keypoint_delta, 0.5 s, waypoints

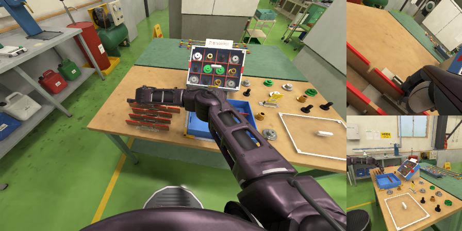R -115 495 453, 1 100 3, 18 -3 98, 0, tips 12 36 103, 20 45 105, 5 45 104, -8 34 53, -17 33 48. Base. Head 0 52. Camera 529, 0 79 62, 100 0 0

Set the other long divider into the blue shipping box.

R508438497t508537472i495478487m499480487r500500497l500500497 E500499
